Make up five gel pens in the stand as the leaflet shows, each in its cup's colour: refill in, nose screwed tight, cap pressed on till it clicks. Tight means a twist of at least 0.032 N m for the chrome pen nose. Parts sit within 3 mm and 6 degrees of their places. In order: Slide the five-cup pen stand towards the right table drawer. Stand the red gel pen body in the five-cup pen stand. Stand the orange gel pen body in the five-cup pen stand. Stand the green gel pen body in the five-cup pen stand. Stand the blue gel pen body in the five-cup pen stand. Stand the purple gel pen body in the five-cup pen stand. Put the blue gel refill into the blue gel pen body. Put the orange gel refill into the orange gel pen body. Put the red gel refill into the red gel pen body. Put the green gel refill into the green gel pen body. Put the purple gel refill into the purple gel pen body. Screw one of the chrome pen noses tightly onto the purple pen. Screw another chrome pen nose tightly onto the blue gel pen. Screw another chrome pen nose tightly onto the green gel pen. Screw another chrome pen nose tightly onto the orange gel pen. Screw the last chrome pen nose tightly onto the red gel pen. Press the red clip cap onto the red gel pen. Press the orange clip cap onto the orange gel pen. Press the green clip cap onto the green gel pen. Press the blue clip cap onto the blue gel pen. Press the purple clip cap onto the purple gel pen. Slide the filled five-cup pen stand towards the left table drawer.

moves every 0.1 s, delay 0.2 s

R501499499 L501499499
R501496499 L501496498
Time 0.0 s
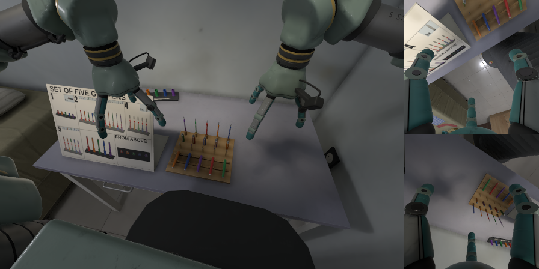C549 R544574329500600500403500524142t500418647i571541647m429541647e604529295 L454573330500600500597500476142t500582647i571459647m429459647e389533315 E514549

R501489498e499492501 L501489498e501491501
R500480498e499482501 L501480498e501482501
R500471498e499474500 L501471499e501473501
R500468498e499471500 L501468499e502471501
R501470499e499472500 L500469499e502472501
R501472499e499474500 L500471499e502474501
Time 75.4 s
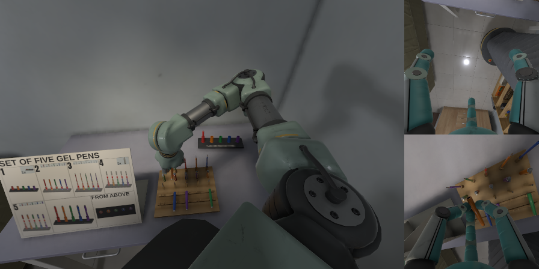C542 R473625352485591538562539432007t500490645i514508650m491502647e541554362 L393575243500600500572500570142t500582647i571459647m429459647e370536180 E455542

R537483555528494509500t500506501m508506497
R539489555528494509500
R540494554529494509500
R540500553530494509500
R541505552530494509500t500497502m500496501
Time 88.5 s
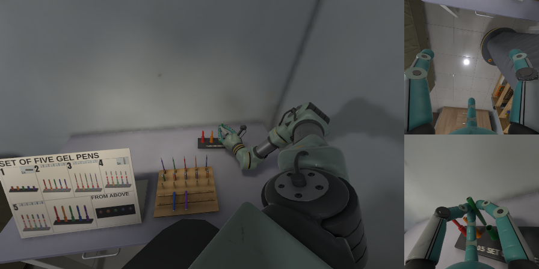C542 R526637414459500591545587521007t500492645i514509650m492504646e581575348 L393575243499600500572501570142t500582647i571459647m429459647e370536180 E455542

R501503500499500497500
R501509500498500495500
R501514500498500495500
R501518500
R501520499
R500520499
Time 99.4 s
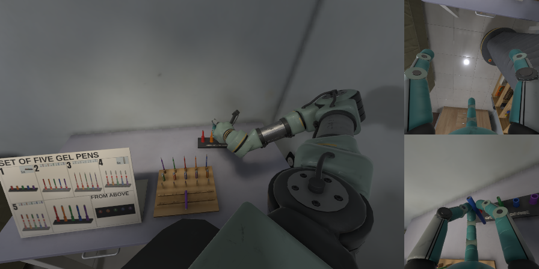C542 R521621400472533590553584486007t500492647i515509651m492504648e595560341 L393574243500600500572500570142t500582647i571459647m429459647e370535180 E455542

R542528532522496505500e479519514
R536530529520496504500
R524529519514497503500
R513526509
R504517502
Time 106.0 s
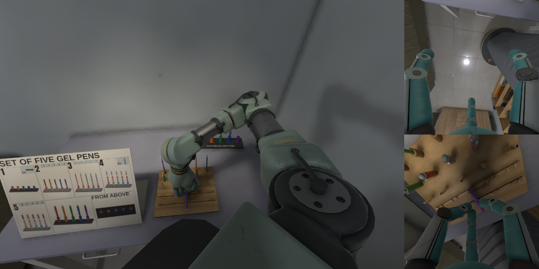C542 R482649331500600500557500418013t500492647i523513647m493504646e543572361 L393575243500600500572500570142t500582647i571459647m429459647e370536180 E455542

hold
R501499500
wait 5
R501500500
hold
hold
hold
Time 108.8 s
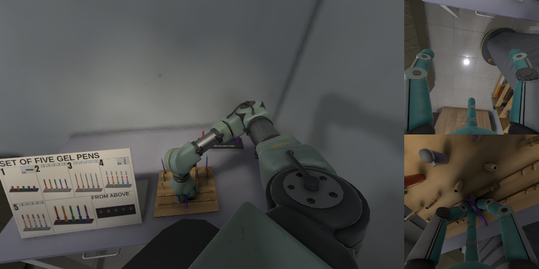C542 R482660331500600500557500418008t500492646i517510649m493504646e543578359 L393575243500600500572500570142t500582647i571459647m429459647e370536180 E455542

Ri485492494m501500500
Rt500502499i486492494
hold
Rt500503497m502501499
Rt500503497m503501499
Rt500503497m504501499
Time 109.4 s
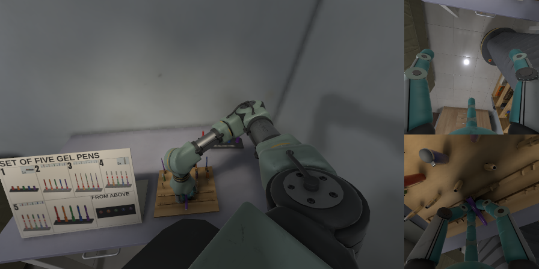C542 R482660332500600500557500418007t500492647i515509649m492504647e543578359 L393575243500600500572500570142t500582647i571459647m429459647e370536180 E455542

Rt500503497m505502499
Rt500503498
Rt500503500m506502499
R501493499
R501484498
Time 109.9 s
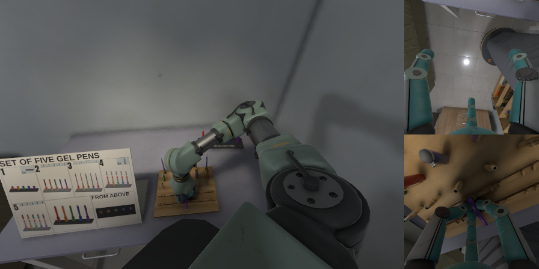C542 R482660332500600500557500418007t500492645i515509650m493504647e543578359 L393575243500600500572500570142t500582647i571459647m429459647e370536180 E455542

R502470498
R503457499501500500500
R508450507505500501500
R516452522510499501500
R525458537515499502500
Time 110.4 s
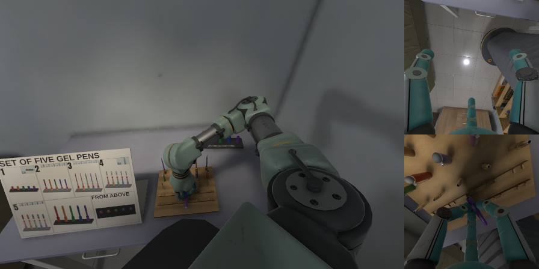C542 R483650331500600501557501418007t500492647i515509650m493504647e545571361 L393575243500600500572501570142t500582647i571459647m429459647e370536180 E455542

R531464548519499503500
R535469554522499503500
R537472556523499503500
R538475557524498503500
R539478556525498504500
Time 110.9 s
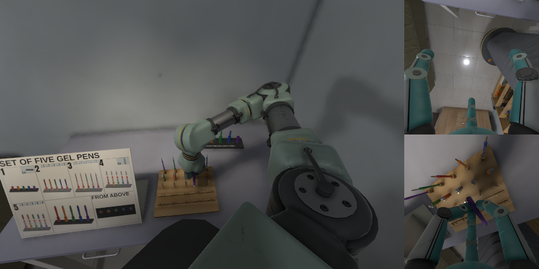C542 R494634349496597525558522422007t500492647i515509650m493504647e563561358 L393575243500600500572500570142t500582647i571459647m429459647e370536180 E455542

R540481554526498504500
R542483552527499504500
R544485550528499504500
R545489548528499504500
R546493545529498504500
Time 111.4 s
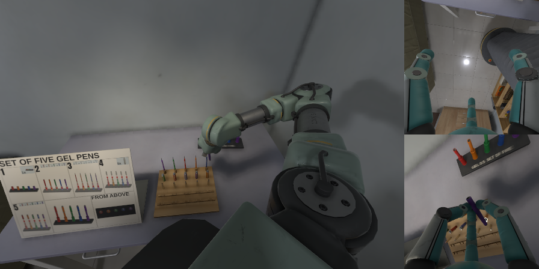C542 R510625374490581557557552436007t500492647i515509650m493504647e586560348 L393575243500600500572500570142t500582647i571459647m429459647e370536180 E455542

R547497543530498504500
R548501541530498504500
R548506540531498505500
R548510540531497505500
R547515540531497505500
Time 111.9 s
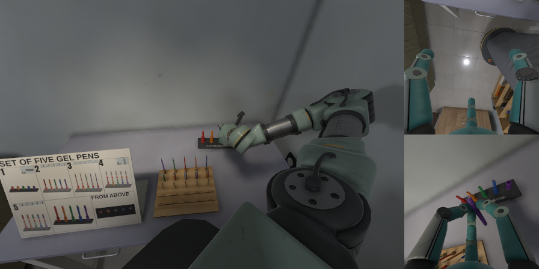C542 R529623394485551585554576464007t500492647i515509650m493504647e599558337 L393575243500600500572501570142t500582647i571459647m429459647e370536180 E455542

R544520539530497504500
R539525537529497504500
R529528529523497503500e465534524
R517528517515498503500
R506521507
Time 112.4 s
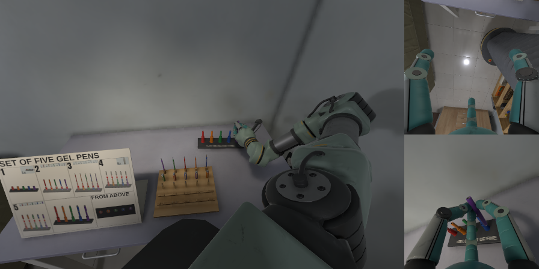C542 R548630411480509598550586502007t500492647i515509650m493504647e592566342 L393575243500600500572501570142t500582647i571459647m429459647e370536180 E455542

R502512501
hold
hold
hold
hold
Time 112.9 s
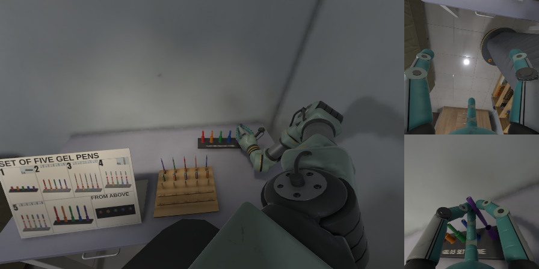C542 R551638414479500598548587511007t500492647i515509650m493504647e587572345 L393575243500600500572501570142t500582647i571459647m429459647e370536180 E455542

hold
hold
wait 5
R499503500500500499500
R498509501
R498515501499500499500
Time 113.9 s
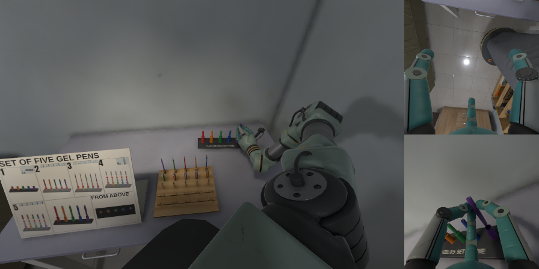C542 R551638414479500598549587510007t500492647i515509650m493504647e586572345 L393575243499600500572501570142t500582647i571459647m429459647e370536180 E455542

R499518500
R500519499
R501519498
R501517498
R500515498
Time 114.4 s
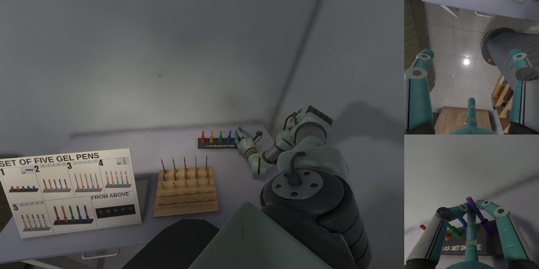C542 R551646415479501598549586510007t500492647i515509650m493504647e582578346 L393575243500600500572501570142t500582647i571459647m429459647e370536180 E455542

R500510498
hold
hold
hold
hold
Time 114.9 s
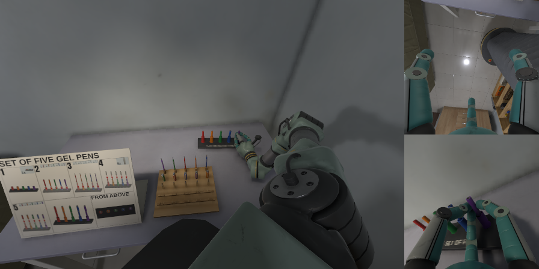C542 R551650415479501598549586509007t500492647i515509650m493504647e580582346 L393575243499600500572501570142t500582647i571459647m429459647e370536180 E455542

Rt500500499i508505500m501500498
Ri511507500
Rm501500497
Rt500501500i507504499m501500498
Ri500500498m501500500
Ri498498498
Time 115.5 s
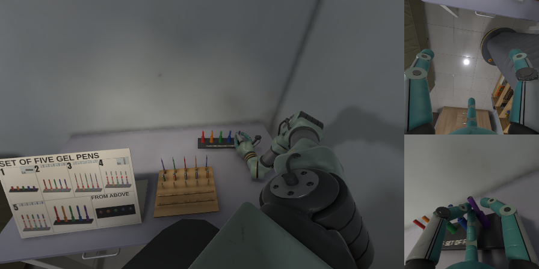C542 R551650415479501598549586509015t500492646i525515649m493504645e580582346 L393575243500600500572501570142t500582647i571459647m429459647e370536180 E455542

Rm501499501
Ri499499499
hold
hold
R498489495t500492500i491495500m494504500
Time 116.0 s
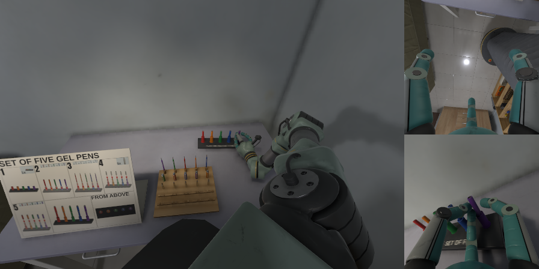C542 R551650415479501598549586509013t500492647i523513647m493504647e580582346 L393575243499600500572501570142t500582647i571459647m429459647e370536180 E455542

R497478492
R497462489500500500500
R496451486497501500500i496498499
R487450478487505501500i498498499
R475457469475509503500
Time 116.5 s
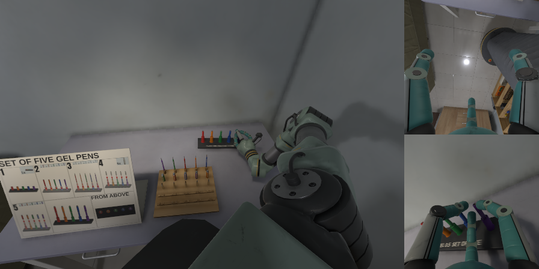C542 R550641412480502598550586508016t500484647i515509647m487508647e586573345 L393575243499600500572501570142t500582647i571459647m429459647e370536180 E455542

R465470463467510504500
R461480462464510505500
R460487463463510505500
R461490464463511505500
R462491464462511504500
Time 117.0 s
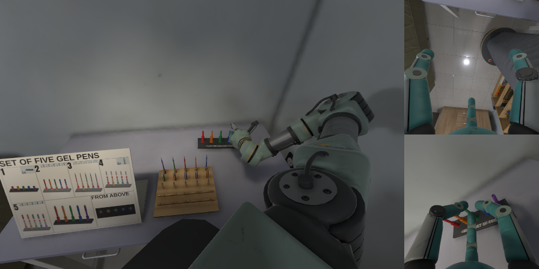C542 R538629399493543590542583464016t500484647i514508647m487508647e596560339 L393575243499600500572501570142t500582647i571459647m429459647e370536180 E455542

R463492463462511504500
R462491463461511504500
R461492462460512504500
R460491462459513504500
R459492461456514504500
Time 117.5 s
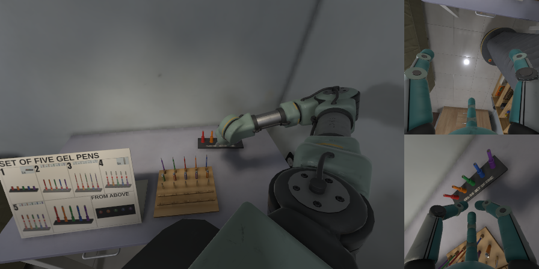C542 R522628383501583555528553420016t500484647i514508647m487508647e589559345 L393575243499600500572501570142t500582647i571459647m429459647e370536180 E455542

R458492460455515504500
R466499468464512504500
R478508479477508503500
R491510489489504501500e488501506
R498507495
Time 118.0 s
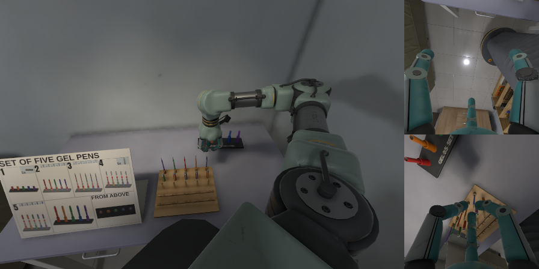C542 R507627368501600504510504401016t500484647i514508647m487508647e576558353 L393575243500600500572501570142t500582647i571459647m429459647e370536180 E455542

hold
hold
hold
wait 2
R500505500500500501500
R500512500
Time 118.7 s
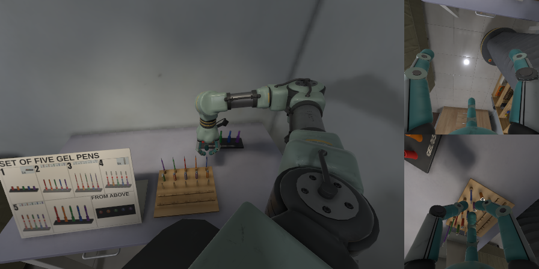C542 R506629367501600500509500400016t500484647i514508647m487508647e574558354 L393575243500600500572501570142t500582647i571459647m429459647e370536180 E455542

R500521500
R500525500
R500523499
R500519499
hold
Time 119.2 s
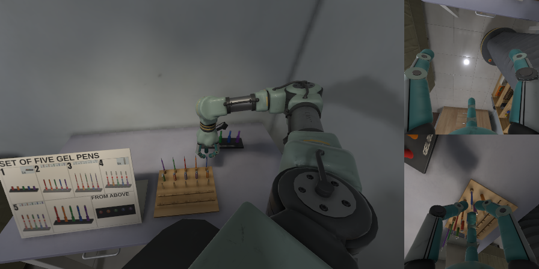C542 R506636367500600500509500400016t500484647i514508647m487508647e573561354 L393575243500600500572501570142t500582647i571459647m429459647e370536180 E455542

R501505499
hold
hold
hold
Rt500504500i496498500m504497500
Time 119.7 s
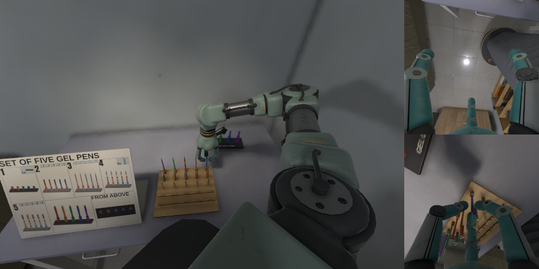C542 R506641367500600500509500400016t500484647i514508647m487508647e573562354 L393575243499600500572501570142t500582647i571459647m429459647e370536180 E455542

Rt500505500m505497500
Rt500505500i496498500m505497500
Rt500505500i495498500m505497500
Rt500505500i495498500m505497500
Rt500505500i495497500m505497499
Rt500502499i497498498m504497498
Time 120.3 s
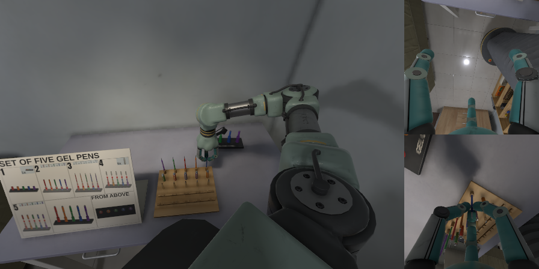C542 R506641367500600500509500400004t500490647i509505647m492505647e573562354 L393575243500600500572501570142t500582647i571459647m429459647e370536180 E455542

Rt500506496i491495494m509495494
Rt500510493i487492490m514492490
Ri486492491m514492490
hold
hold
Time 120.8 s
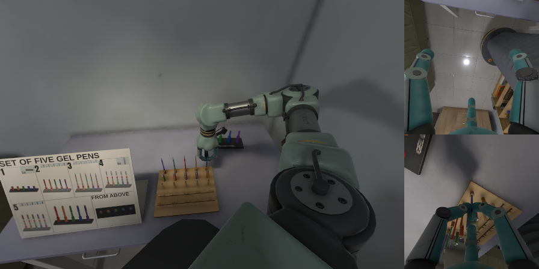C542 R506641367500600500509500400000t500492646i508504646m494503647e573562354 L393575243500600500572501570142t500582647i571459647m429459647e370536180 E455542

Rm513493492
Ri487492492
R500497499
R500489499
R500478499
R501464500
R503454502
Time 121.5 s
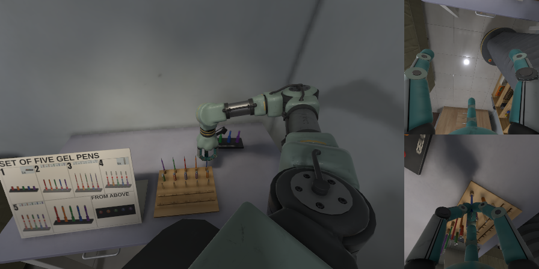C542 R506639367500600500509500400000t500492646i508504646m494503646e573562354 L393575243500600500572501570142t500582647i571459647m429459647e370536180 E455542

R509452512500501500500
R517457524
R527466539500502500500
R534475548500502500500
R539481555500503500500
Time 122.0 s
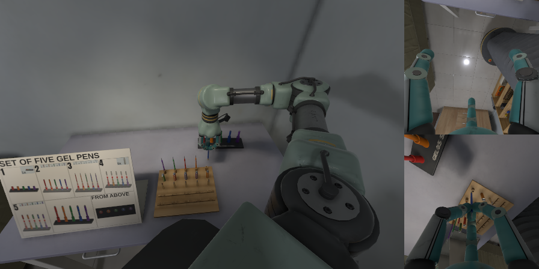C542 R510622373499600500508500400000t500492646i508504646m494503646e578556352 L393575243500600500572501570142t500582647i571459647m429459647e370536180 E455542

R541483557500503500500
R541483558500503500500
R541482557501503500500
R540483557501503499500e486494507 Le500500502
R539485555501503499500
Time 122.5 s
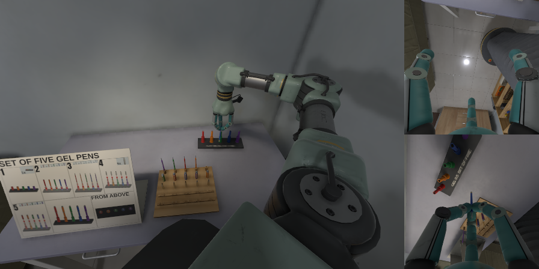C542 R526614396499600499504499400000t500492646i508504646m494503646e580555351 L393575243499600500572501570142t500582647i571459647m429459647e370536180 E455542

R532496545
R523509532
R513520517501501499500
R506523507
R501517501
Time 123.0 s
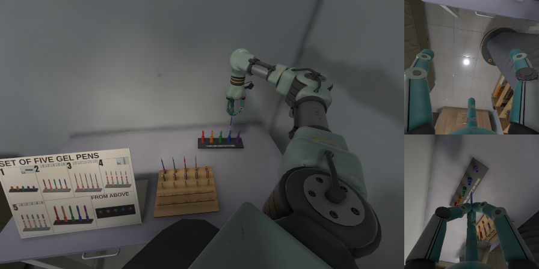C542 R539613415499600499501499400000t500492646i508504646m494503646e574555354 L393575243499600500572501570142t500582647i571459647m429459647e370536180 E455542

R500508499501500500500
hold
hold
hold
hold
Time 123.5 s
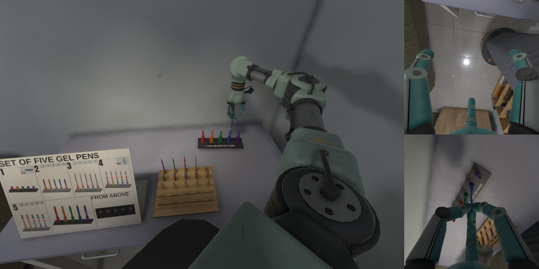C542 R540619417500600500500500400000t500492646i508504646m494503646e573556354 L393575243499600500572501570142t500582647i571459647m429459647e370536180 E455542

hold
hold
Ri487491491
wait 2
R500499498
R499501497
R499503497
R500505497
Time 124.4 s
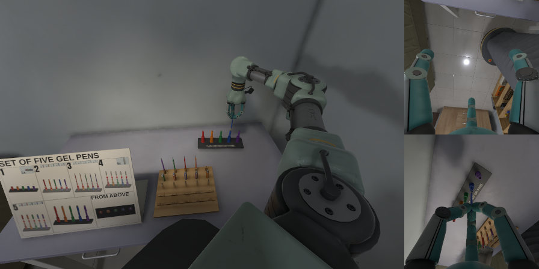C542 R540619417500600500500500400000t500491646i508504646m494503646e574556354 L393575243499600500572501570142t500582647i571459647m429459647e370536180 E455542

R500505498
R500505498
R500503499
hold
hold
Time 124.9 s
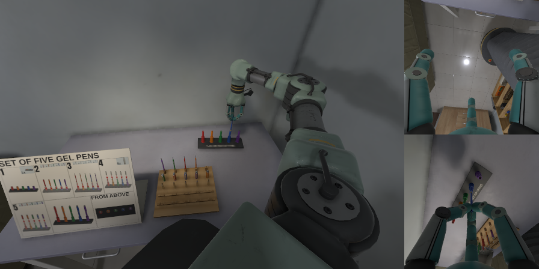C542 R540622416500600500500500400000t500491646i508504646m494503646e574557354 L393575243499600500572501570142t500582647i571459647m429459647e370536180 E455542

hold
R499506498
R499514498
R499522498
R500525499499500500500
R500526499
